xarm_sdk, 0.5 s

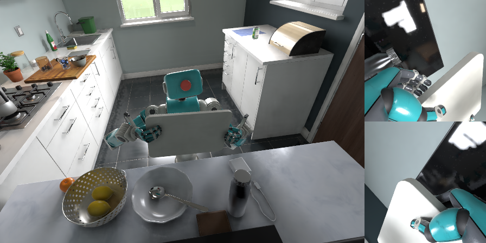R 349 -112 722, -7 95 32, 99 2 14, 6, tips 9 21 82, 13 38 83, 1 36 83, -8 35 80, -19 32 72. L 329 139 641, 2 -85 52, -100 -5 -4, 29, tips 10 -11 82, 14 -50 83, 3 -49 83, -8 -49 80, -18 -51 72. Camera 858 -57 1129, -79 5 -62, 12 99 -7
right.set_servo_cartesian([348.9, -112.3, 722.2, 24.3, -69.6, -111.6])
right.set_gripper_position(80)
right.move_thumb(9.3, 21.4, 81.9)
right.move_index(12.8, 38.3, 82.8)
right.move_middle(1.4, 36.3, 82.7)
right.move_ring(-8.3, 35.1, 80.4)
right.move_little(-18.7, 32.1, 72.0)
left.set_servo_cartesian([328.8, 138.9, 640.9, -4.2, -58.4, 96.5])
left.set_gripper_position(389)
left.move_thumb(10.3, -10.6, 82.3)
left.move_index(13.8, -50.0, 83.0)
left.move_middle(2.7, -49.0, 82.6)
left.move_ring(-8.2, -49.5, 80.4)
left.move_little(-18.0, -50.6, 72.1)

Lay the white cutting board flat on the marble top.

right.set_servo_cartesian([349.3, -113.1, 723.5, 22.8, -68.5, -110.2])
right.set_gripper_position(0)
right.move_thumb(15.4, 57.5, 55.0)
right.move_index(12.2, 17.3, 70.6)
right.move_middle(3.4, 25.4, 76.6)
right.move_ring(-7.7, 32.8, 79.1)
right.move_little(-19.7, 32.1, 72.0)
left.set_servo_cartesian([331.9, 102.1, 644.9, -4.4, -58.5, 96.5])
left.set_gripper_position(147)
left.move_thumb(10.3, -19.4, 82.4)
left.move_index(13.8, -38.7, 83.0)
left.move_middle(2.7, -39.4, 82.7)
left.move_ring(-8.2, -39.9, 80.4)
left.move_little(-18.1, -41.3, 72.1)
